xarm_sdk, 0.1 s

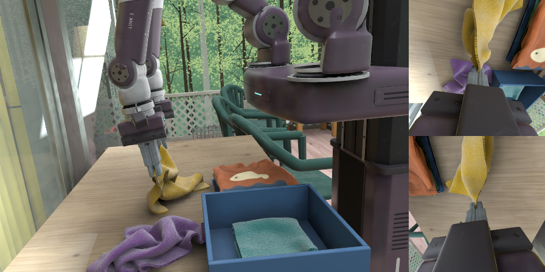R 380 -144 130, -8 4 -100, 99 12 -7, 4. L 385 45 127, -14 1 -99, -99 5 14, 4. Base. Camera 307 716 373, -5 -96 -26, -99 8 -8
right.set_servo_cartesian([379.8, -144.1, 130.1, -175.9, -2.7, 96.9])
right.set_gripper_position(38)
left.set_servo_cartesian([385.0, 45.3, 127.1, 171.8, 0.0, -93.1])
left.set_gripper_position(40)
base.move(0.0, 0.0, 0.0)

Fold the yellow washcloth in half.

right.set_servo_cartesian([385.5, -152.6, 151.6, -176.3, -1.7, 94.4])
right.set_gripper_position(0)
left.set_servo_cartesian([389.3, 43.6, 148.7, 173.6, 0.0, -92.1])
left.set_gripper_position(0)
base.move(0.0, 0.2, 0.0)
